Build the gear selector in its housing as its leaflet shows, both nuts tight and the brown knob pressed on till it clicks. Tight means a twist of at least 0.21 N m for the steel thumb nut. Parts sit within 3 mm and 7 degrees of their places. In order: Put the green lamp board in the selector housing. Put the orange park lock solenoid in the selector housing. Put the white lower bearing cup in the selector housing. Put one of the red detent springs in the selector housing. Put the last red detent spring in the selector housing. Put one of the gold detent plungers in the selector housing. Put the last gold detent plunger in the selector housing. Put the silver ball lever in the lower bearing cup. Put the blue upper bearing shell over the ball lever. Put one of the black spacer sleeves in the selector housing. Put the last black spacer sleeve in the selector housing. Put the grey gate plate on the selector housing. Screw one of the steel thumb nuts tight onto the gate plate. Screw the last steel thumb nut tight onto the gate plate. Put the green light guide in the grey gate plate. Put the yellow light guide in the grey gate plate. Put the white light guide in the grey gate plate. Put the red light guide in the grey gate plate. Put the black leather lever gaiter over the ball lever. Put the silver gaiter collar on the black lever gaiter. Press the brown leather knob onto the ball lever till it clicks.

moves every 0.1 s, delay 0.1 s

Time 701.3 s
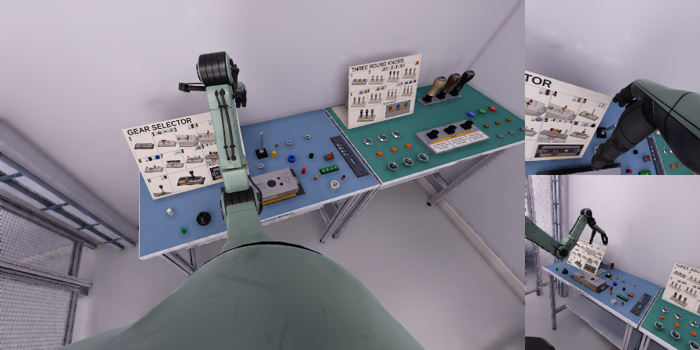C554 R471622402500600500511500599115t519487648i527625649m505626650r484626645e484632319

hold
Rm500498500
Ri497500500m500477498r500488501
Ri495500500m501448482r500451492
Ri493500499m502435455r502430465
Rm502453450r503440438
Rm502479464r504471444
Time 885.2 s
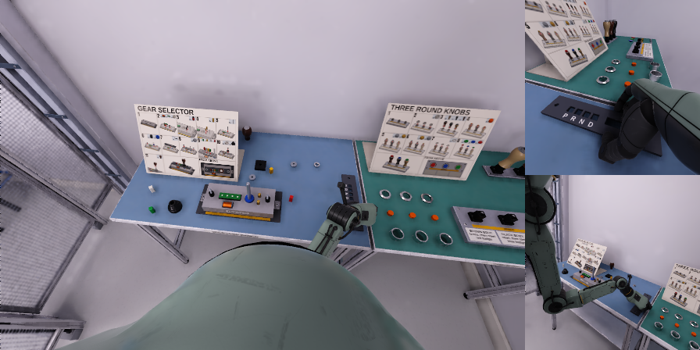C554 R591697351503585553599503490032t521520633i522589631m508552582r487549573e506665254

R500495500
R500492500t500511497i501490497m500501497r500501498
R500491500
R500494500t500512497i502489496m500500498r500501498
hold
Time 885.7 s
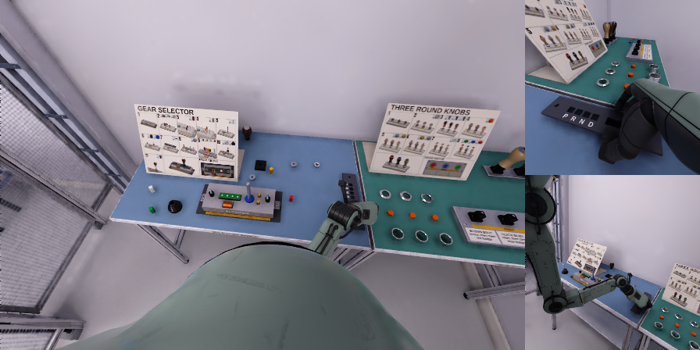C554 R591694351503584553599503490032t521520632i522589631m508554579r486551571e507665254

Rt500513497i502488496m500500498r500501498
hold
R500497500
R500487500
R499474501500499500500
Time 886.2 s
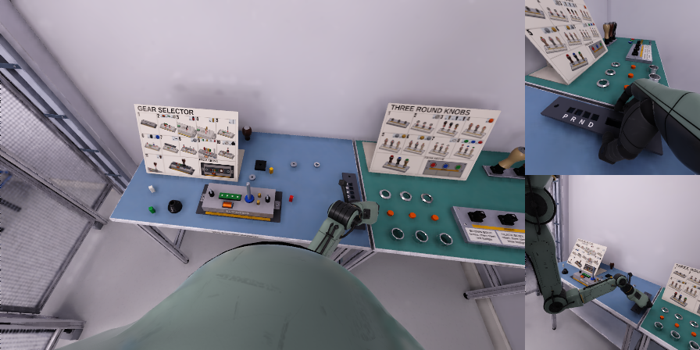C554 R591693351503584553599503490032t521520632i522589631m508554577r486552568e507665254

R494461504500497500500
R487454507500495500500
R476457511500489501500
R466463515500482501500
R458470515500478500500i502487495m500500499r500500499
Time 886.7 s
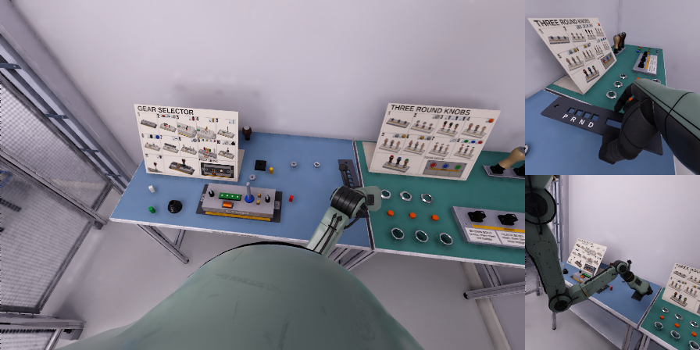C554 R583672355496584553600503502032t521520632i522589631m508554577r486552568e509664258

R453477513500477500500
R449482512500476501500
R448485510500475501500
R447488508501475501500
R446490507501476501500
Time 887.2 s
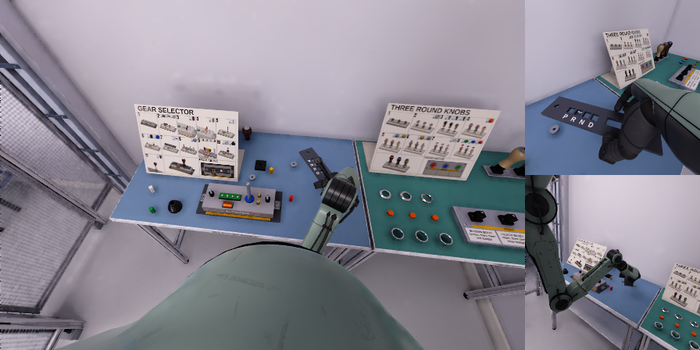C554 R556660361475585547590502544032t521520632i522589630m508554576r486552568e509664259

R446491506500476501500
R446491504500476501500
R445491502500476501500
R445493501500476501500
R445493500501476501500
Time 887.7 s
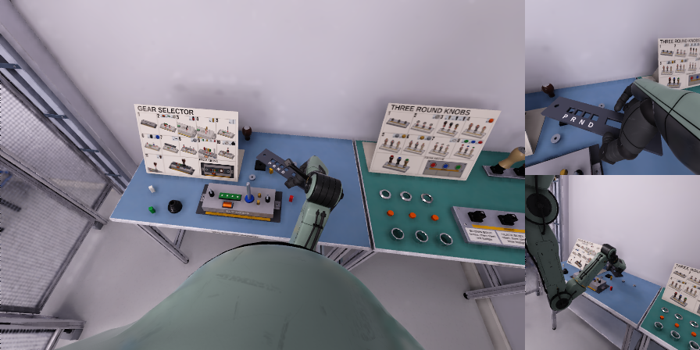C554 R528656363459585533565502576032t521520632i522589630m508554576r486552567e507664259

R445494498500476501500
R445495495500476501500
R446495494500477502500
R452496492500480502500
R459498491500483501500
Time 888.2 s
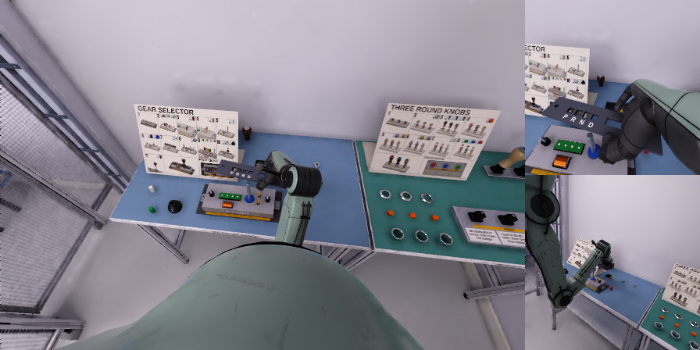C554 R495652360448585511524502597032t521520632i522589630m508554576r486552567e505664262

R471503492500489501500
R483507495500494501500
R493506497
R498503499
hold
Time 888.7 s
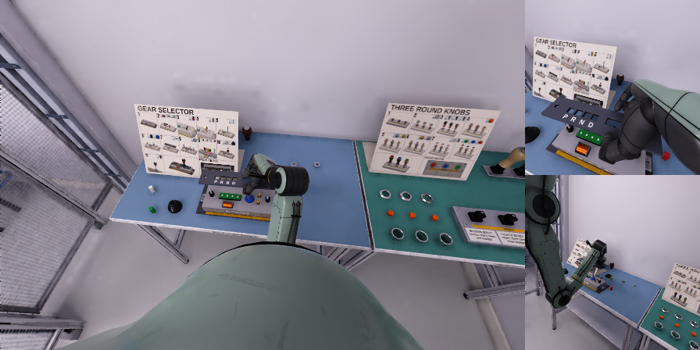C554 R485654357447585503509502600032t521520632i522589630m508554576r486552567e503664261

hold
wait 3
R500502500
R500504500500501501500
R500504500
R500503500
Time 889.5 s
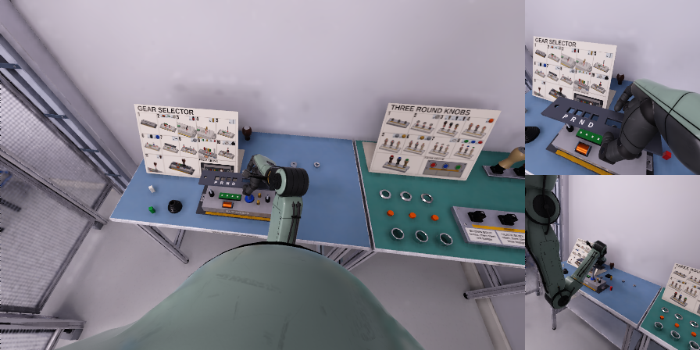C554 R484656357446584503510503599032t521520632i522589630m508554576r486552567e503664260

R500503500500501500500
R500504500
R500504500
R500504500
R500504500
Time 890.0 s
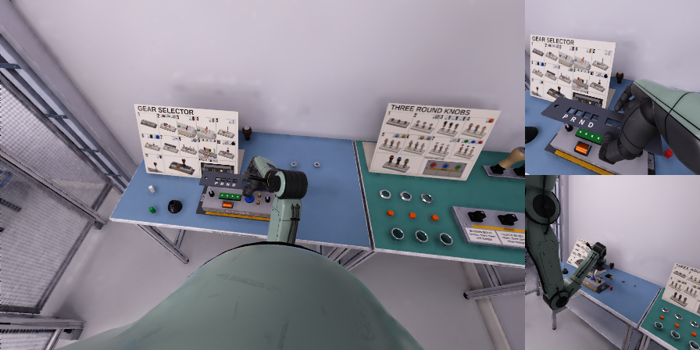C554 R484658357446584504511503599032t521520632i522589630m508554576r486552567e503664258

R500504500
R500505500
R500506499
R500508499
R500511500
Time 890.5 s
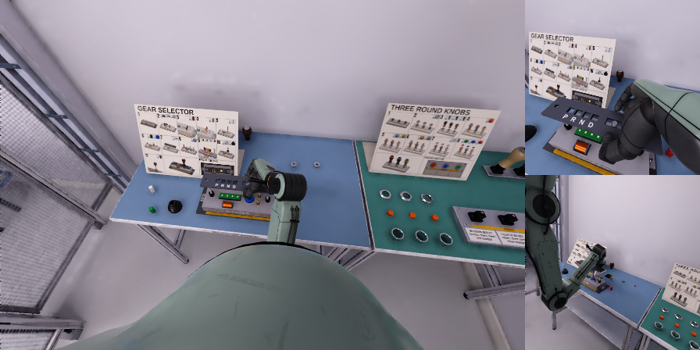C554 R484661357446584504511503599032t521520632i522589630m508554576r486552567e502665256

R500515500
R500518500
R500520500
R500519499
R500513499
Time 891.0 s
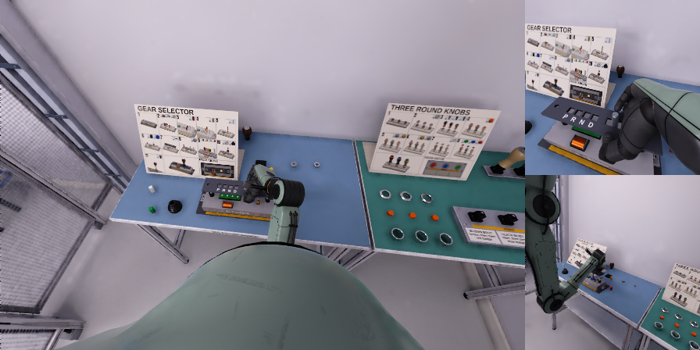C554 R484669357446584504511503599032t521520632i522589630m508554576r486552567e501665251

R500506500
Rt502513497i502487494
R500501500
hold
hold
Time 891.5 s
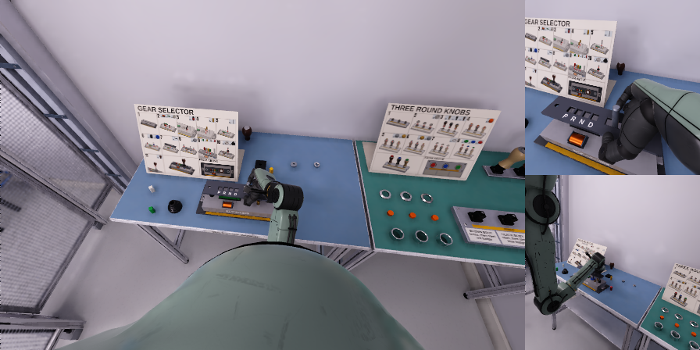C554 R484674357446584504511503599033t521520633i522589630m508554576r486552567e501665248

R500500500
hold
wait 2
R500499500500499500500
R500500501499498499500
R501502502499497499500
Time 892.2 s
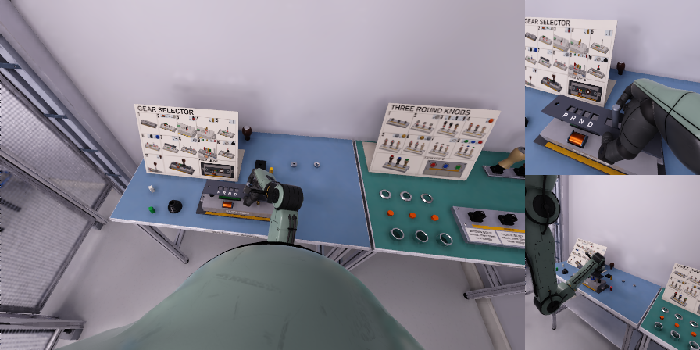C554 R484674357446584503510503599033t522519633i522588629m508554576r486552567e501665249

R500504501
R500504500
R500505499
R500505500
R500505500
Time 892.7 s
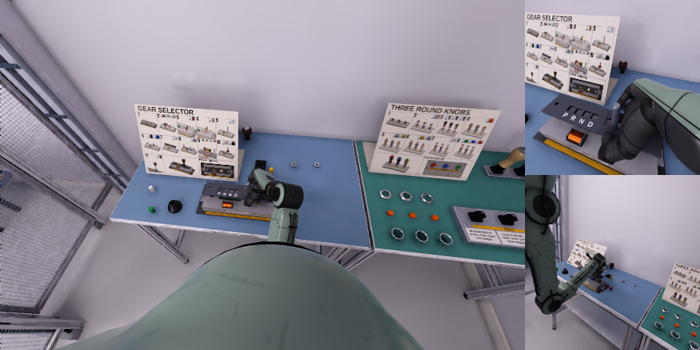C554 R484676357447585501508503600033t522519633i522588629m508554576r486552567e501665249

R500505500t500514497i502488496
R500505500
R500505500
R500505500
R500505500
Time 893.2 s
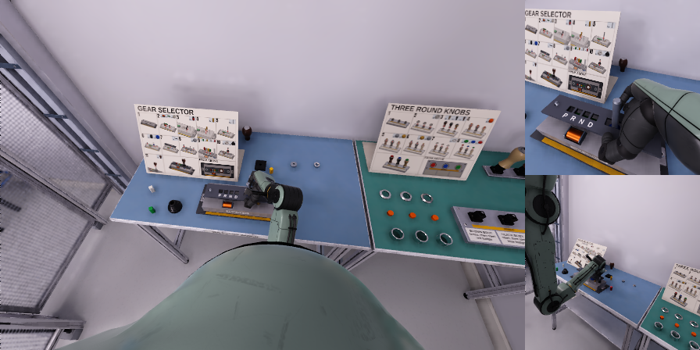C554 R484679357447585501508503600033t522519633i522588629m508554576r486552567e501665248

R501505500
R501504499
hold
R500500500
hold
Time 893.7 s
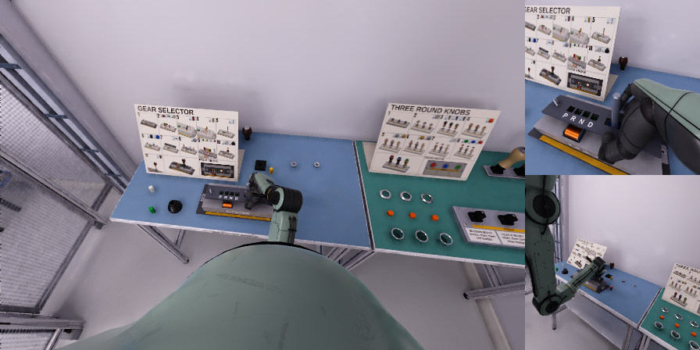C554 R484682357447585501508503600033t522520633i522588629m508554576r486552567e501665247

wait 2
Rt500507499i501494498
Rt499500500i500499500
Rt500499501i500501500
Rt499499502i500501501
Rt498499502i500502502
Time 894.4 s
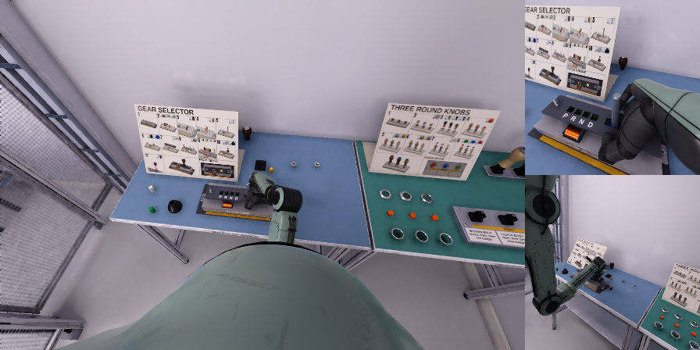C554 R484682357447585501508503600033t521519633i522588630m508554576r486552567e501665247

Rt497498504i499502503
Rt498496507i499503506
Rt498497506
Rt498498504
Rt499500500i499502503m500499504r500498504
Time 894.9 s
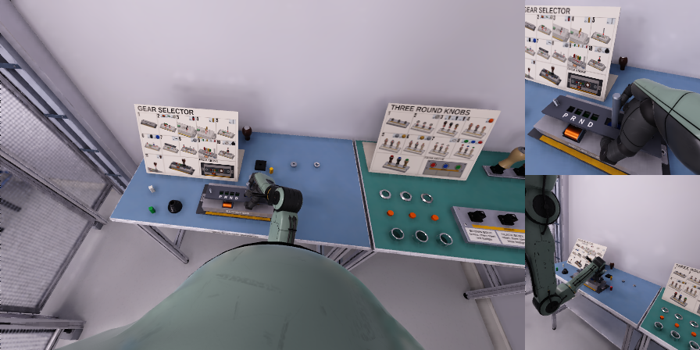C554 R484682357447585501508503600040t518514641i521593636m508554576r486552567e501665247

Rt501502497m500500507r500497507
Rt502502497m500500507r500499506
R500496500m500500505r500499505
R500489500r500500503
R500484500m500499502
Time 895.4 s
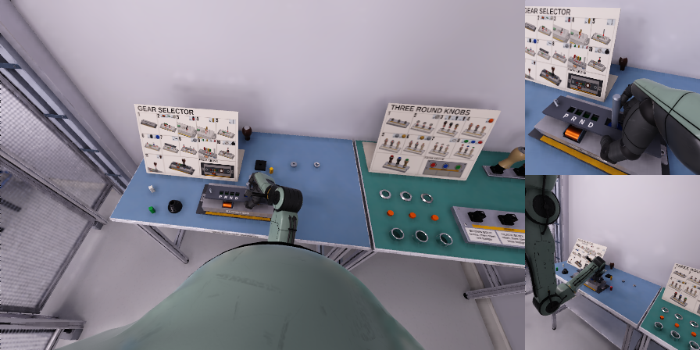C554 R484680357447585501508503600039t520516639i520594639m508553584r486549575e501665247

R500481500m500499503r500500502
R499486500i500501500m500500504r500500503
R499493500t501501499
Rm500500502
Rt500501499
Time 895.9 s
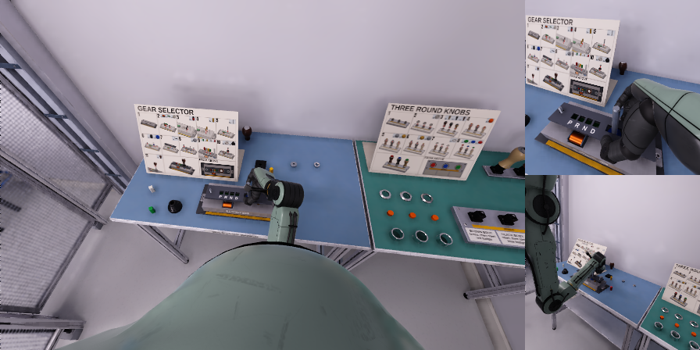C554 R484674357447585501508503600038t520517638i520595639m508552588r486549579e501665250

Rm500500501r500499501
Rt500499501i500501502
Rt501495505i499508507
Rt502484510i499519510
Rt499476509i500523508
Rt494477504i501519502
Rt500487501
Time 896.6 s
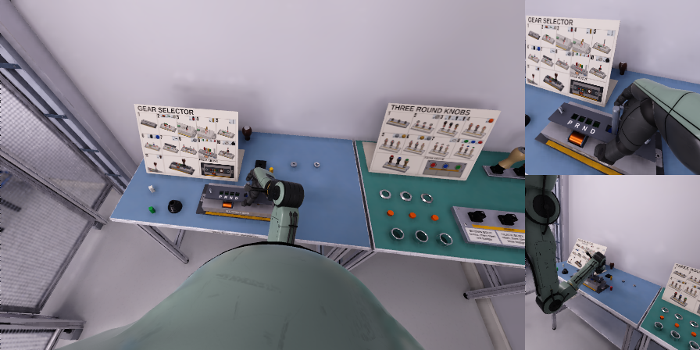C554 R484674357447585501508503600070t520497648i519619650m508552589r486548580e501665251

Rt501494499i500504499
hold
Rt500499500
hold
R501492500t500505501i500497501
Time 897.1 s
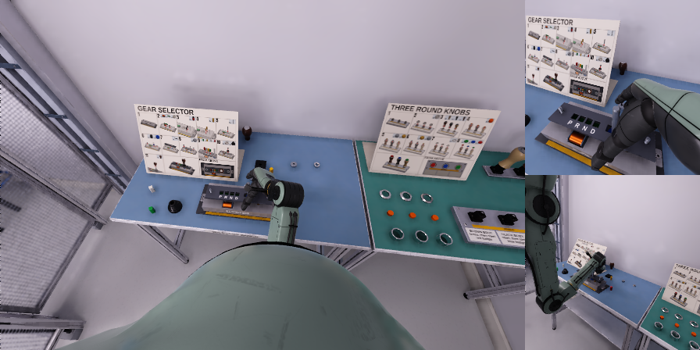C554 R484674357447585501508503600083t520487647i520625648m508552589r486548580e501665251

R501478499t500508501i500493502
R501463498500499497500t500511501i500490501
R501452497500497493500t500510501i500489501
R502454505501494487500i500490500
R504467519502490480500t500504499i500491500
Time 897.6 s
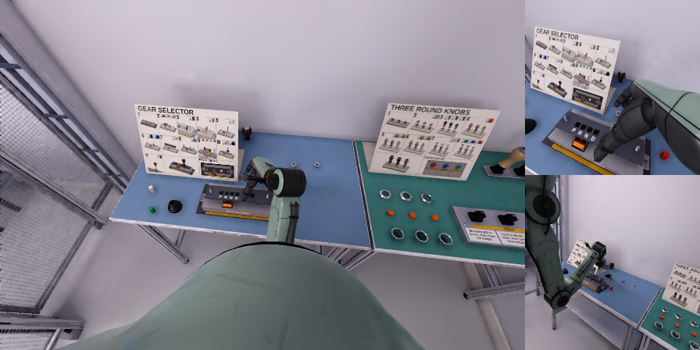C554 R485656357453588501506502600063t520500651i520613650m508552589r486548580e503664260

R503484534503488477500t500503498i500490500
R501499547504488478500t500506499i500489500
R500513551505490480500t500508500i500489500
R500526548505492484500t500510500i500489500
R500539537504494489500t500511500i500489500
